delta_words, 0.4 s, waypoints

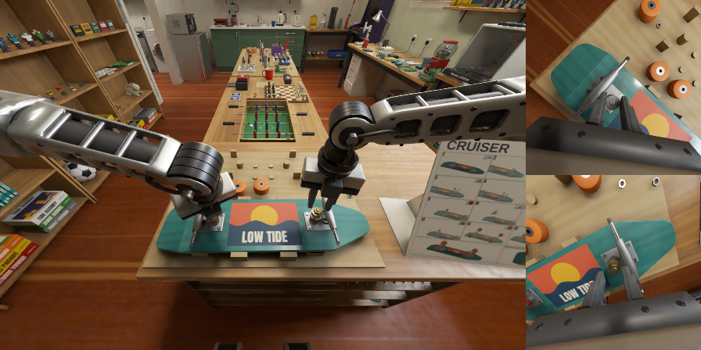R 137 349 251, 0 100 0, 98 0 -21, 30. L -131 362 248, -19 93 33, 86 0 51, 24. Base. Head 0 45. Camera 472, 0 71 71, 100 0 0

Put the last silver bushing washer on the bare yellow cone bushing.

R right 8 down 3 away 50 tipnear 4 ccw 26 tipright 9 open 38 L down 7 tipaway 0 close 2 B500500500 E499500
